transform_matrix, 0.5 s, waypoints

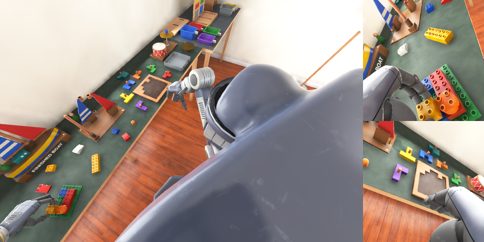R 379 -338 203, 0 0 -100, 100 0 0, 96, tips 15 -12 123, 21 106 124, 4 106 125, -13 107 122, -28 104 102. L 454 367 57, 1 -4 -100, -63 77 -3, 25, tips 14 -27 124, 24 -67 125, 5 -68 125, -10 -43 56, -22 -42 51. Base. Camera 78 -48 725, 34 -37 -87, -73 -68 0
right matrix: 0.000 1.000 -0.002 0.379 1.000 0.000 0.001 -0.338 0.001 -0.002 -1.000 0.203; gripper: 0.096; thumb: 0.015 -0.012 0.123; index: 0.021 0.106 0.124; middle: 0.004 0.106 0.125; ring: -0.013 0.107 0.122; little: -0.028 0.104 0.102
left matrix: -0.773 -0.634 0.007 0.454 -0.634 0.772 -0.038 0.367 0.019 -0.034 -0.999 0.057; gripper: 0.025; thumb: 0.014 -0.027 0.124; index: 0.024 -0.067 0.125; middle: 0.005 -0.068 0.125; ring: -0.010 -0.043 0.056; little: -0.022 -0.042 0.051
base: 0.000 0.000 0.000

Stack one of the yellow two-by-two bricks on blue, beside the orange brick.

left matrix: -0.773 -0.634 0.008 0.453 -0.634 0.772 -0.037 0.367 0.017 -0.034 -0.999 0.050; gripper: 0.010; thumb: 0.018 -0.065 0.107; index: 0.021 -0.045 0.117; middle: 0.005 -0.048 0.117; ring: -0.010 -0.043 0.055; little: -0.021 -0.041 0.052
